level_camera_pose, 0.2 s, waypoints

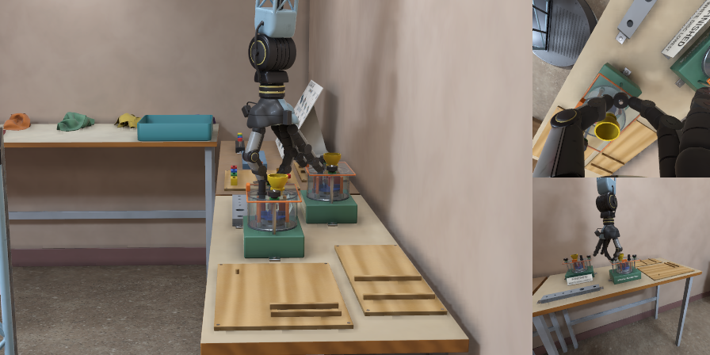R 13 338 1709, 0 100 0, 80 0 60, 23, tips 0 -25 176, 30 121 160, 0 22 178, -30 119 162. Camera 484, 0 20 98, 100 0 0
R503585677500600500580500560023t500500500i500500500m500500500r500500500

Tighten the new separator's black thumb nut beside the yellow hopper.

R503585677500600500584500554007t500507497i500501498m500487496r500504496
